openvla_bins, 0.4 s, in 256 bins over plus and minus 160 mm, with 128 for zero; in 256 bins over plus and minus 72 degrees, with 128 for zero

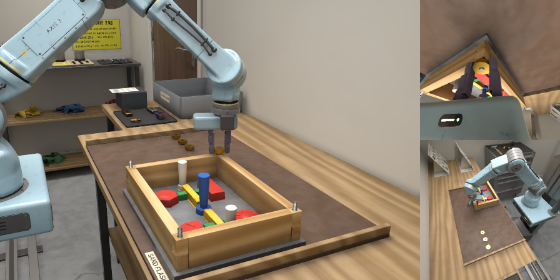R 37 20 1033, -1 95 33, 100 -2 9, 27. Base. Camera 445, 1 -95 -32

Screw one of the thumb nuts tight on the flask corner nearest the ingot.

125 131 121 127 207 155 0 128 128 128
